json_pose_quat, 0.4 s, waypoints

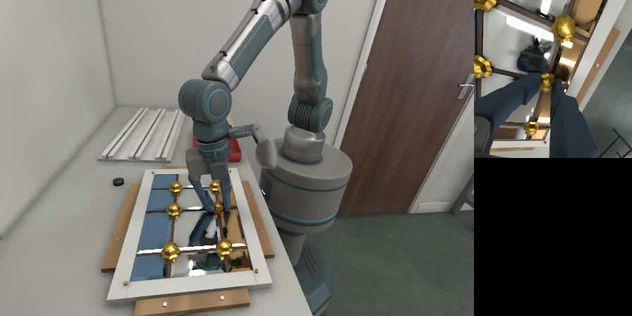R 375 355 33, -19 0 -98, -98 -5 19, 22. Base. Camera 440 808 405, -17 -86 -48, -99 15 8
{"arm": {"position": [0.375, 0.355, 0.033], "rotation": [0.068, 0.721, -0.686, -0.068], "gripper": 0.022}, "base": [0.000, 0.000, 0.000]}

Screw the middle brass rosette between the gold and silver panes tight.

{"arm": {"position": [0.378, 0.363, 0.032], "rotation": [0.031, 0.356, -0.929, -0.094], "gripper": 0.000}}
